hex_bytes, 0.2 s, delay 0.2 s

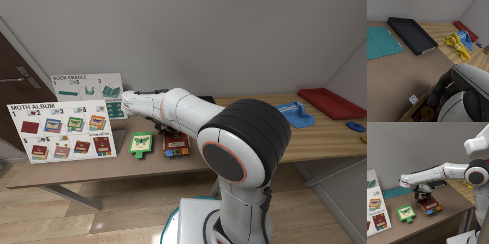R -80 536 466, -1 100 2, 91 0 41, 14, tips 24 41 155, 25 92 156, 9 61 105, -14 57 94, -30 55 85. Base. Camera 594, 0 70 71, 100 0 0

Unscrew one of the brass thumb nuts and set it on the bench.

7FB7E68087ED7F6C87F1F7FE8027FB8007FB7FA800800800800800800800800800800800800
